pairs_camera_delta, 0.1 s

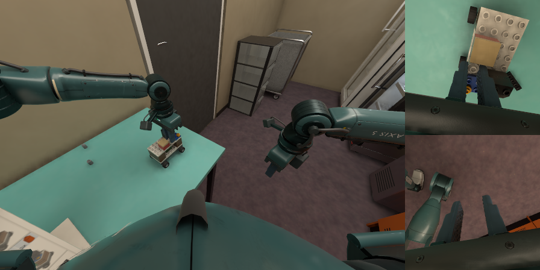R 226 111 432, 1 70 71, 80 -43 42, 30. L -127 12 531, 1 70 72, -81 -42 42, 15. Base. Head -3 46. Camera 499, 0 -70 -72

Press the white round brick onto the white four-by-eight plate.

R: position x=+0 y=+0 z=+0 | L: position x=+0 y=+7 z=+6 rotation rx=-0.2 ry=+0.0 rz=+0.0 grip=-15 | base forward=+0 left=+0 turn_left=+0.0
